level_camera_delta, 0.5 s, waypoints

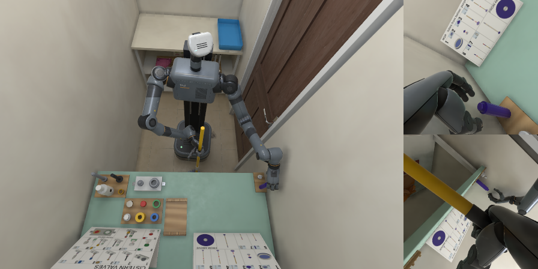R 38 1151 371, -22 -1 -98, 98 -1 -22, 32, tips 17 -10 123, 24 38 69, 6 39 66, -13 36 60. L 493 1068 205, 28 96 -8, 12 5 99, 45, tips 17 -16 123, 26 -77 124, 6 -77 125, -15 -77 121. Base. Camera 2051, 6 90 44, 100 -6 0

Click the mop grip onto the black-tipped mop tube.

R500509500502500499501t500500500i500499501m500502497r500503498 L500501500500500500501t500500500i500500500r500500500 B500500500
